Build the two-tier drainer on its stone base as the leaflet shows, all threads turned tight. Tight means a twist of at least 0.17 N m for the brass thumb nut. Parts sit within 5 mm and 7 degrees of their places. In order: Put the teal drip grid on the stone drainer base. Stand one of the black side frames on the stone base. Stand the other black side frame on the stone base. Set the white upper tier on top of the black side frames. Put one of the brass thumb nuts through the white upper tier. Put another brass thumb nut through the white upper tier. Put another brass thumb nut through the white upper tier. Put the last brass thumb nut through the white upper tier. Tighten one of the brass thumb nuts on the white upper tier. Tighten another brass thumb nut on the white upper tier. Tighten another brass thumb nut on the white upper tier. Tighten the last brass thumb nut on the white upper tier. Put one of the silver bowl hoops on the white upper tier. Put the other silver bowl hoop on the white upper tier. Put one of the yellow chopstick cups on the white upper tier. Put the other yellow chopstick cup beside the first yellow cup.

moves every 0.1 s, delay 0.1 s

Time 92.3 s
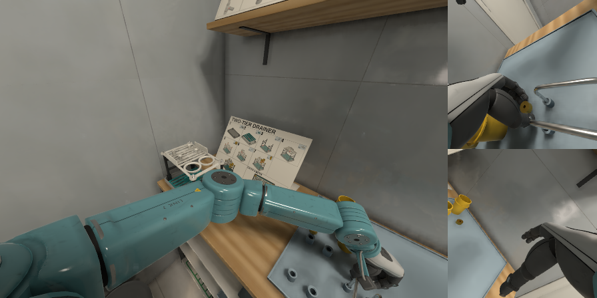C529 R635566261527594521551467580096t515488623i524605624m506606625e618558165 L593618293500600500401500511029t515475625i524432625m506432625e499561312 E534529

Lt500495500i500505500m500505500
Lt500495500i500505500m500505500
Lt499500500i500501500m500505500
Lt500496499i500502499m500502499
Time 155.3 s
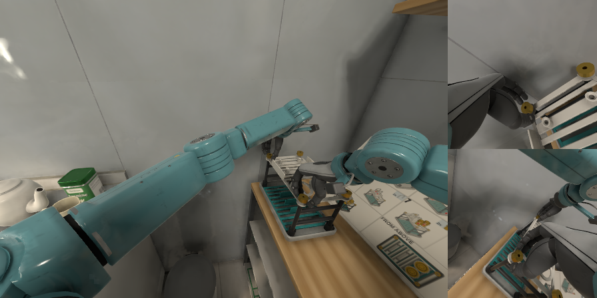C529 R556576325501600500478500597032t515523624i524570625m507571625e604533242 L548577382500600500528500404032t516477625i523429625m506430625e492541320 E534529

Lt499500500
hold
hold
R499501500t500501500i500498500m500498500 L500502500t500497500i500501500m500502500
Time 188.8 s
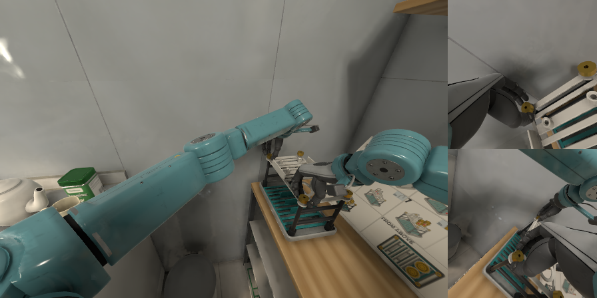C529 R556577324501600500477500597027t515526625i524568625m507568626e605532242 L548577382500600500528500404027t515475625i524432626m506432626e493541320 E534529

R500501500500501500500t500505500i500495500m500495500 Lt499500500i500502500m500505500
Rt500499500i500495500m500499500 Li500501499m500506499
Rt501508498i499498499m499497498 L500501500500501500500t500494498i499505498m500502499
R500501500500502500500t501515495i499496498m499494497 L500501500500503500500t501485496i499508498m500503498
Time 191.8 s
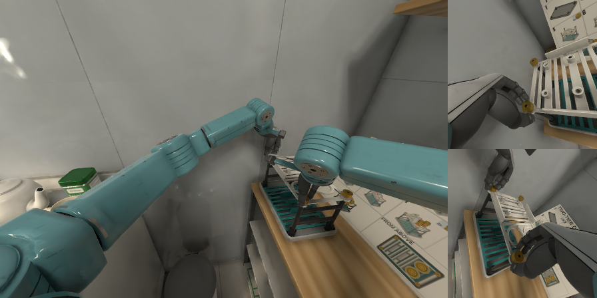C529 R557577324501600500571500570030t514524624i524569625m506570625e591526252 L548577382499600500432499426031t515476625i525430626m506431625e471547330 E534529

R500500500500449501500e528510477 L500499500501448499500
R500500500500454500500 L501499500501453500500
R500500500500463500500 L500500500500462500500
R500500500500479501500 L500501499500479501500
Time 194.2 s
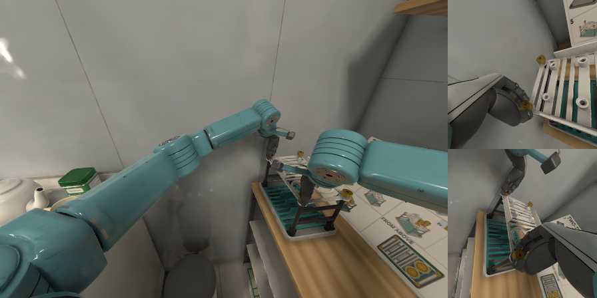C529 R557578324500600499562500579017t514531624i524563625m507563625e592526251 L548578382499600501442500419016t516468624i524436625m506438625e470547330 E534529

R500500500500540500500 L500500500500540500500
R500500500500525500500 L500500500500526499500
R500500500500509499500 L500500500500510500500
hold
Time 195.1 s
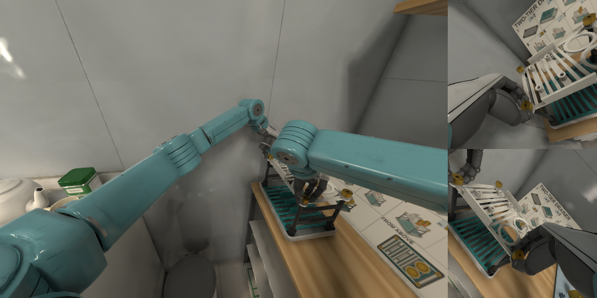C529 R556577324500600500594500535018t514531624i524564625m506563625e579526259 L548577382500600500408500460017t516469624i524436625m506438625e471547330 E534529

R500498500500495500500t500499500i500502500m500502500 L500498500500495500500t500501500i500498500m500498500
R500498500500488500500t500499500i500503500m500503500 L500498500500488500500t500502500i500497500m500497500
R500499500500479500500t500495500i500506500m500506500 L500499500500478500500t500506500i500494500m500493500
R501500500500464500500t500494500e530496482 L500500500500464500500i500495500
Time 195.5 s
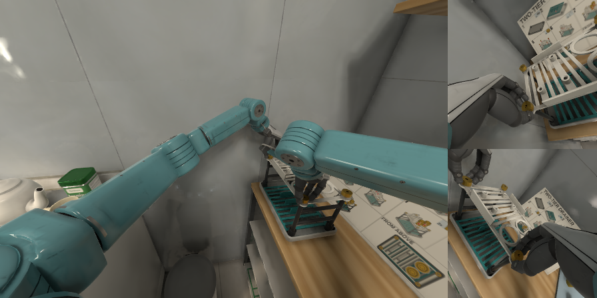C529 R557577324501600500588500547023t514528625i524566625m507566625e581526258 L548577382500600500414500448023t516472624i524433625m506435625e470547330 E534529

R501500500499451500500t501496500i500503501 L500501499500451500500i500498500
R501499499499445500500 L501500500500445500500
R500500499500444501500e536510473 L502499500501445500500
R500500500500449501500 L501499500501449500500
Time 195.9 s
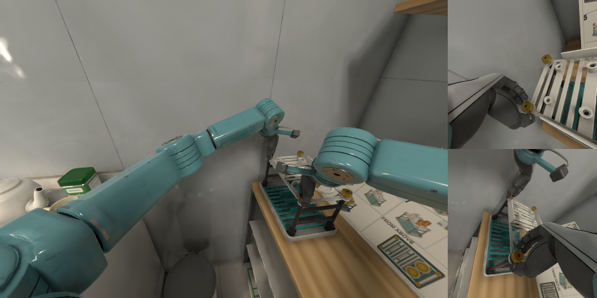C529 R557577324501600499537500593032t515523625i524571626m507570626e595526249 L548577382500600500468499405032t516477624i524430625m506430625e473547330 E534529

R500500500500454501500 L500499500500453500500
R500500501500464501500 L500500500500463500500
R501500501501481500500 L500501499500481500500
hold
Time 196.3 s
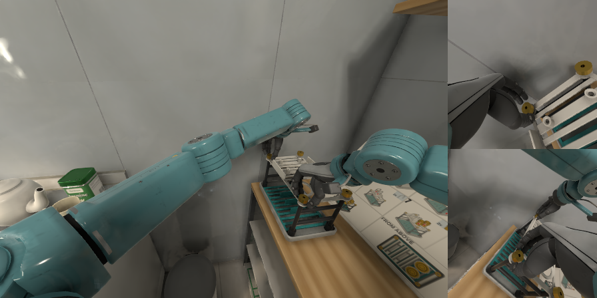C529 R557577325501600500478500598032t515523625i524570626m507570626e604532242 L548577382500600500527500404032t516477624i524430625m506430625e491541321 E534529

hold
L500500500
Rt500507500i500493500m500494500 Lt499494500i500504500m500505500
R500502500 L500501500
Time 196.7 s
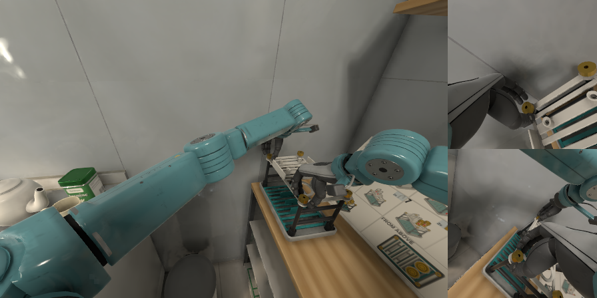C529 R557577325501600500477500597032t515523625i524570626m507570626e604533242 L548577382500600500528500404032t516477624i524430625m506430625e493541320 E534529

Ri500493500 L500502500t500494500i500504500m500505500
Rt500505500i500492500m500494500 L500502500t500495500i500504500m500505500
R500501499500501500500t500500499i500498499m500494500 Lt500495500i500504500m500505500
Rm500494500 L500501500500501500500t500501500i500504500m500505500
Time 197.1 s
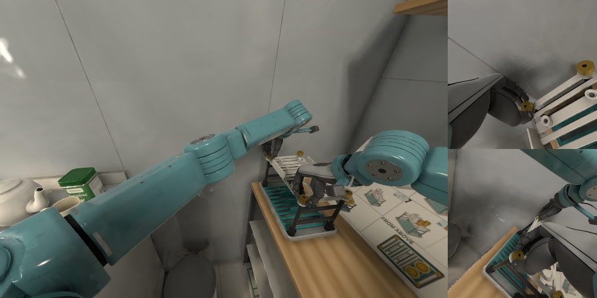C529 R557577325501600500477500597019t515529625i525563627m507563626e605533242 L548577382500600500528500404020t515470625i524435625m506436625e493541320 E534529

R500501500t501507499i499495499m500499499 Lt500497499i500501500m500501499
Rt501515497i498491499m500497498 Lt501489497i499503499m500503498
R500500501500505500500i499491498 L500500500500505500500t502481494i499505498m500505497
R500500500500514500500t502515496i498491497m499495498 L500500500500514500500t502480494i499508498m499508497
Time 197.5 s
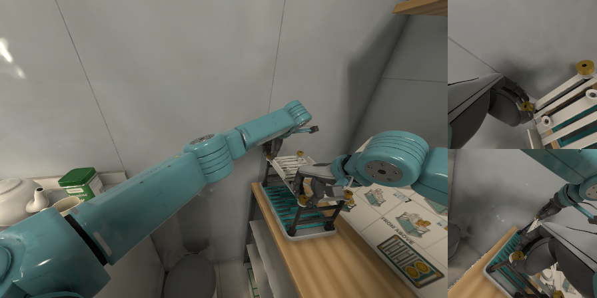C529 R557577324501600500478500598017t514529625i524562627m507562626e605533242 L548577382500600500526500404018t515469624i524436625m506437625e492541320 E534529

R500501500500525500500i498490496m499494497e493488505 L500500500500525500500i499509497
R500501500500534500500t503516496 L500500500500534500500m499509496
R500500500500540500500t503516495 L500500500500540500500t501484494e463508517
R500500500500543500500t503517495i498490497 L500500501500542500500
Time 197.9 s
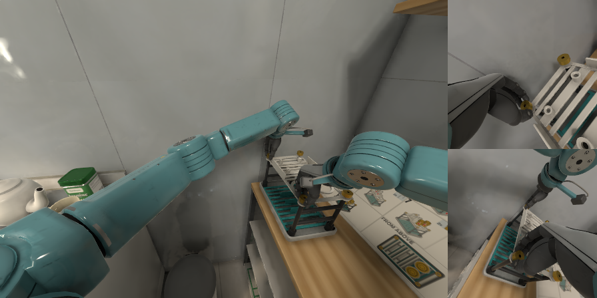C529 R557577324501600500518500598016t514530625i524561626m506562625e602529244 L548577381500600500487500401015t516468624i524436625m505438625e481545326 E534529

R500500501500543500500t504519494i498489497m500493497 L500500500500543500500
R500500501500543500500e468493522 L500500500499543500500
R500500500501543500500t503520494i497488496m500492497 L500500500499543500500
R500500500501543500500 L500500501500543500500
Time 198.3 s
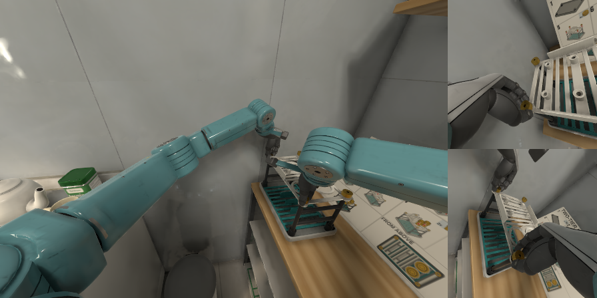C529 R557577324500600499572500569016t515530625i525561626m506562625e590525252 L548578381500600500431500428016t516468624i524436625m505438624e470548330 E534529

R500500500500535500500 L501499500501535500500
R500500500500518500500 L501499500501518500500
R500500499500505500500 L500500499500506500500t500483495m501507498
L500500500
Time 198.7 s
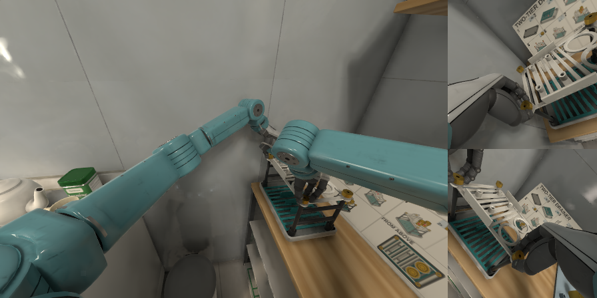C529 R557577324500600500594500535016t514530625i524561626m506562625e579526259 L548577382500600501408500460016t516468624i524436625m505438624e471547330 E534529

hold
hold
hold
Rt503516495i498490496m500494497 L500500499500499500500t499486495i498506498m500506497
R500500501500499500500t501506499i499496499m500498499 Lt500495498i499502499m500502499
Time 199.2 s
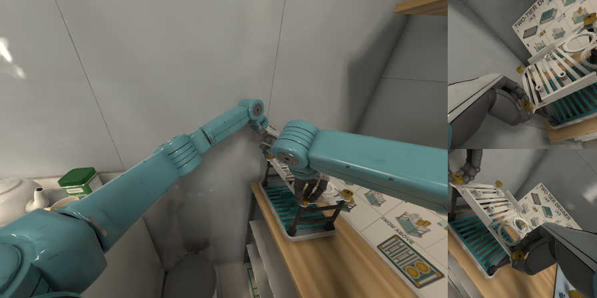C529 R556577324500600500594500535016t514530625i524561626m506562625e579526259 L548577382500600500408500460016t516468624i524437625m507438625e472547330 E534529

R500499500500498500500t500499500i500501500m500501500 L500499500500498500500t500501500i500499500m500499500
R500498500500495500500t500499500i500501500m500501500 L500498501500495500500t500501500m500499500
R500498500500488500500t500498500i500502500m500502500 L500498500500488500500t500501500i500498500m500498500
R500498500500479500500t500498500i500502500m500502500e517495490 L500499500500479500500t500502500i500498500m500498500
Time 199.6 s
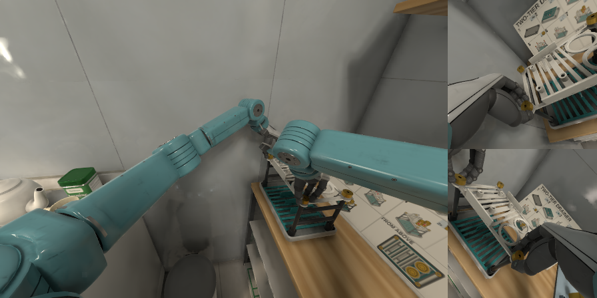C529 R556577324500600500593500537019t514529625i524563626m506563625e580526258 L548577381500600500409500458019t516470624i524435625m507437625e471547330 E534529

R500499500500465500500t500495500i499505500m500505500 L500500500500465501500t500505500i500495500m500494500
R501500500500453500500t500494499i499508499m500508499 L500500499500453501500t500507500i500495500m500494500
R501501499500447500500t501496500i500506499m500506500e539505473 L501500499500447500500t500505500i500497500e517492495
R500500499500445500500m500502500 L501500500501445499500t500502500
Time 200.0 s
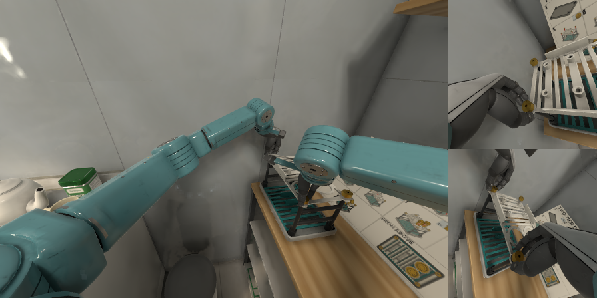C529 R557577324501600500564500577028t514524625i524568626m506568625e591526252 L548577382499600500440499420029t515475624i524431625m507432625e471548330 E534529

R500500500500449500500t501500500 L500499501501448499500
R501500500499454501500 L501500500500453500500
R501500501500463501500i500499500 L501500500500462500500
R500499501501479500500e505505496 L500500499500479500500
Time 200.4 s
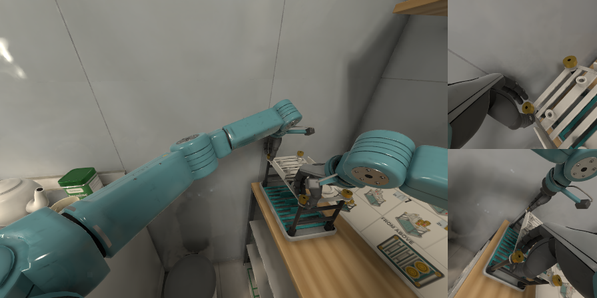C529 R556577324501600499495501600033t515523625i524571625m506570625e603531243 L548577382500600500510500401032t515477624i524430625m507430625e486543324 E534529

R500500500
hold
hold
R501502500t500505500i500495500m500496500 L500502500t500495500i500503500m500504500
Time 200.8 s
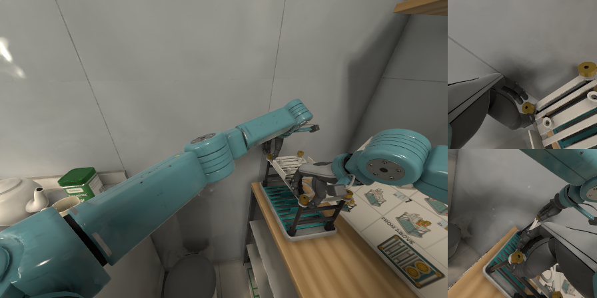C529 R557577324501600501476500597032t515523624i524570625m506570625e605532241 L548577382500600500528500404032t515477624i524430625m507430625e493540319 E534529

R500503500m500495500 L500503500m500505500
Rt500505500i500495500m500495500 Lt500495500i500504500m500505500
R500500500499501500500t500505500i500495500m500495500 L500500500500501500500t500495500i500504500m500505500
R500500500t500504500i500495500m500495500 L500500500m500505500
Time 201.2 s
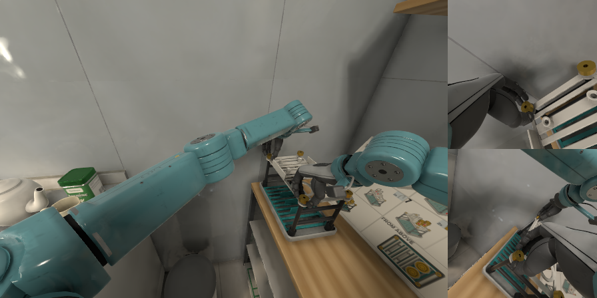C529 R557577324501600501477500597023t515527624i524565625m506566625e605532241 L548577382500600500528500404024t516473624i524433625m507434625e493541319 E534529

Rt500504500i500494500m500495500 Lt500496500i500504500m500505500
Rt500501500i499498500m500499500 L500500500500501500500t499501500m500501500
R500500500500502500500t501509497i499497498m500498498 L501500500500503500500t500498499i499499500
R500500500500511500500t501516495i498494497m500495497 L500501500500510500500t500491497i499501499m500504498
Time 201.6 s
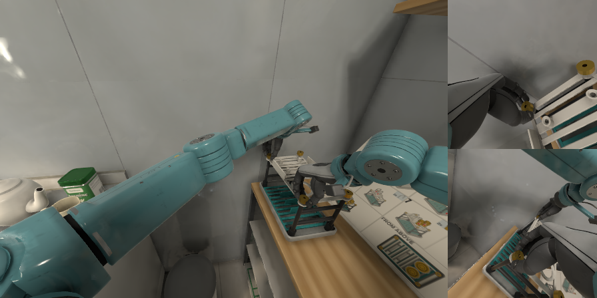C529 R557577324501600500478501597018t515528625i524562626m506562626e604532242 L548577382500600500527500404019t515471625i524436625m507438626e492541320 E534529

R500500500500520500500t502520494i499491497m500492497 L500501500500520500500t501483495i499504498m499507497
R500500500501531500500t502517494m500492497 L500500500500531500500t502481494i499508498m499509496e465509519
R500500500501539500500i498490497 L500500500499538500500m499509496
R500500500500542500500 L500500500499542500500t500484495i499508498
